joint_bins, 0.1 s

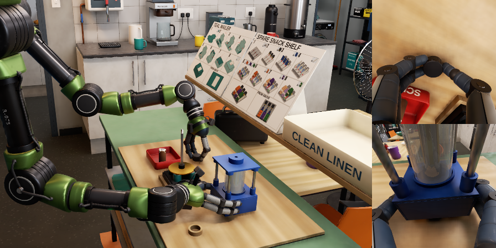R joints 29 -1 91 77 -71 15, 623 -331 50, 96 0 -27, 0 -100 0, 93, tips 0 -54 145, 12 56 147, -12 56 147. L joints -16 33 67 32 -76 125, 663 -12 32, 0 -1 -100, 34 -94 0, 22, tips 0 20 145, 12 -18 146, -12 -20 146. Torso joints 634. Base. Camera 166 -1205 644, 33 88 -35, 94 -35 1

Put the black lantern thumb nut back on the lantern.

128 128 128 128 128 128 158 128 128 128 128 128 128 128 128 128 128 128 130 128 127 129 14 128 128 128 128 128 128 128 128 128 128 128 128 128
